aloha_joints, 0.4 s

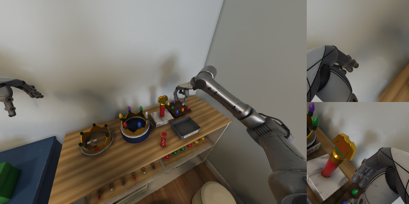R joints 45 53 -25 109 67 -80 11, 673 -255 205, -1 1 -100, 79 61 0, 31, tips 15 27 134, 26 74 135, 7 74 135, -11 43 71. L joints 47 110 -38 122 89 -57 39, 546 486 342, 0 0 -100, -100 0 0, 104, tips 9 10 133, 25 -112 135, 6 -113 135, -11 -113 131. Torso joints 701. Base. Camera 141 -9 614, 79 -9 -61, -12 -99 0
[0.813, 1.917, -0.656, 2.137, 1.551, -0.994, 0.675, 1.00, 0.009, 0.010, 0.133, 0.025, -0.112, 0.135, 0.006, -0.113, 0.135, -0.011, -0.113, 0.131, 0.788, 0.921, -0.437, 1.910, 1.177, -1.403, 0.195, 0.30, 0.015, 0.027, 0.134, 0.026, 0.074, 0.135, 0.007, 0.074, 0.135, -0.011, 0.043, 0.071, 0.701, 0.000, 0.000, 0.000]

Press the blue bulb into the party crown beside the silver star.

[0.813, 1.919, -0.656, 2.138, 1.553, -0.993, 0.675, 1.00, 0.009, 0.010, 0.133, 0.025, -0.112, 0.135, 0.006, -0.113, 0.135, -0.011, -0.113, 0.131, 0.781, 0.845, -0.497, 1.643, 1.159, -1.265, -0.048, 0.30, 0.015, 0.027, 0.134, 0.026, 0.074, 0.135, 0.007, 0.074, 0.135, -0.011, 0.043, 0.072, 0.701, 0.000, 0.000, 0.000]
